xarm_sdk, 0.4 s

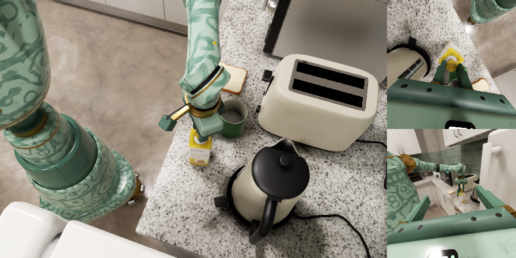R 440 -39 417, -29 96 -7, 95 29 9, 110. L 379 427 164, -1 0 -100, -100 7 1, 26. Camera 660 262 816, -40 21 -89, 44 90 1
right.set_servo_cartesian([440.0, -38.6, 416.8, 127.3, -83.5, 159.6])
right.set_gripper_position(850)
left.set_servo_cartesian([378.5, 427.1, 164.0, 179.6, 0.1, -94.1])
left.set_gripper_position(203)

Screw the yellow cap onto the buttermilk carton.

right.set_servo_cartesian([440.0, -38.3, 416.6, 127.3, -83.5, 159.5])
left.set_servo_cartesian([379.0, 428.6, 146.1, 179.6, 0.1, -94.1])
left.set_gripper_position(126)
